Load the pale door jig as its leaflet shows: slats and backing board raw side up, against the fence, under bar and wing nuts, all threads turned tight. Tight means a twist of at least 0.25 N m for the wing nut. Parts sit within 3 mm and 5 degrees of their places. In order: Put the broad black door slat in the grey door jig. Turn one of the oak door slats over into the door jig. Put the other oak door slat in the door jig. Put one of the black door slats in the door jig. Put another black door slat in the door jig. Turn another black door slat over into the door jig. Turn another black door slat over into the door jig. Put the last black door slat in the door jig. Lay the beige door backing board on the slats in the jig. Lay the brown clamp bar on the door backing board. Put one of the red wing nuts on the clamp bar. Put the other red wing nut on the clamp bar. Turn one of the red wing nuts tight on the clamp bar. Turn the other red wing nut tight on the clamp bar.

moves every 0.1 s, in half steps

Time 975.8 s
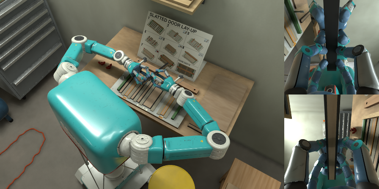C557 R513752451432500573448570452032t500478623i523500624m500523624r478500624e574739345 L502754444568500427552429548026t500520621i520500621m500481621r480500621e402759516

Rt500507497i487500494m500487494r513500494 Li474502485m501525486r526502485
Rt500514493i478500488m500478488r522500488 Li474502485m501525486r526502485
Rt500518491i474500486m500473485r526500485 Li474502484m501525486r526502485
Rt500516492i476500487m500475486 Li474502484m501525486r526502485
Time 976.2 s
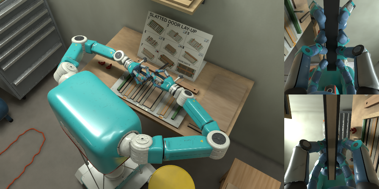C557 R513752451432500573448570452027t500480622i520500622m500520622r480500622e574739345 L502754443568500427552429548026t500520621i520500621m500481621r480500621e402759516

R499498497 Li474502484m501525486r526502485
Rt500511494i482500491m500481490r519500490 Li474502484m501524486r526502485
L498498499i474502484m501524486r526502485
Li474502484m501524486r526502485
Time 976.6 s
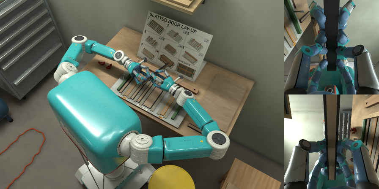C557 R513752451432500573448570452027t500480622i520500622m500520622r480500622e574739345 L502754443568500427552429548026t500520621i520500621m500481621r480500621e402759516

Li474502484m501524486r526502485
Lt500486493i480501489m501519491r520501490
Lt500495498i493501497m500507497r507501497
L497498501t500501500i501500500m500499500r499500500
Lt500502500i502500500m500498500r498500500
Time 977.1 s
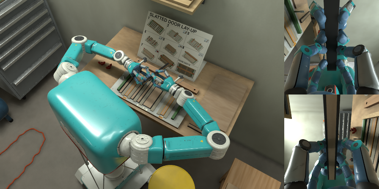C557 R513753451432500573448570452027t500480621i520500622m500520622r480500622e574739345 L502754444568500427552429548029t500522622i521500622m500479622r478500621e402759516

L496498500t500503500i503500500m500497500r498500500
R499496497 L495498502t500503500i503500500m500497500r497500500
L493498506
R502496496 L481498518
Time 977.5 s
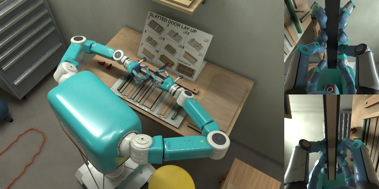C557 R513752451432500573448570452027t500480621i520500622m500520622r480500622e574739345 L502754444568500427552429548036t500525622i524500622m500476622r475500622e401759515

R502498494498500499500 L466496533502500501500t500501500i503500500m500497500r498500500
R507502488494498493500 L453496545506500507500t500502501i504500501m500496501r497500501
R512506481487496484500 L448496552515500515500t500503501
R516514477475494468500 L448492550531502529500t500503501i503500501m500497501r498500501
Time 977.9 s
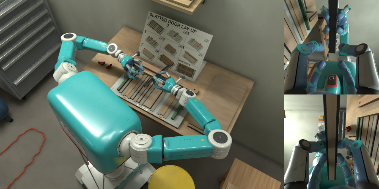C557 R515754448431511571455570445027t500480621i520500622m500520622r480500622e574733343 L491755455568512427558430542042t500528623i528500623m500472623r472500622e388754516

R515522474461492453500e485360511 L454490546546502541500r498500501
R515526474455492446500t500513493i480499490m500479489r521499489e469354526 L458490543551500548500
R514530478452492445500i480499490r521499489e456360542 L459492541553498549500
R511530479451492442500t500512494i482499491m500481490r519499490e437364560 L453500550555498549500
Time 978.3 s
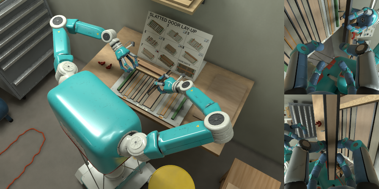C557 R518763442441559555486560421027t500480621i520500622m500520622r480500622e568703348 L482755465554560441581443517044t500529623i529500623m500471623r471500623e383723517

R513532479448490439500i482499491r519499490 L444510561556498552500
R512532481449490437500t500514493i479499489m500478488r522499488 L431520571554498551500
R510532481449490437500t500516492i476499487m500475486r525499486 L423528578554500551500
R508534482451492440500t500518490i474499484m500473483r527499483 L421532577551500550500
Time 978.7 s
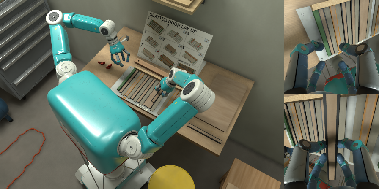C557 R522772437474594522513526404026t500480621i520500622m500520622r480500622e547677367 L466761482525593474597475500044t500529623i529500623m500471623r471500623e383712515

R507538483456492444500i474499484r527499483 L425532575550500547500
R504544486467494460500i474499485r527499484 L440526559541500537500
R501548492482496477500t500516491i476499486m500475485r525499485 L459516539528502527500
R500542496491498490500t500511495i482499492m500481491r519499491 L480508517513502514500
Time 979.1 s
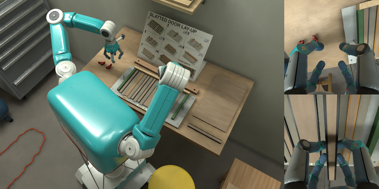C557 R524782434498600501521501402026t500480621i520500621m500520622r480500622e528674385 L454766494501600499600499496044t500529623i529500623m500471623r471500623e384711514

R498528499i482499492r519499491 L494502504505500504500
R496514498i482499492r519499491
Ri482499491r519499490 L499498497
hold
hold
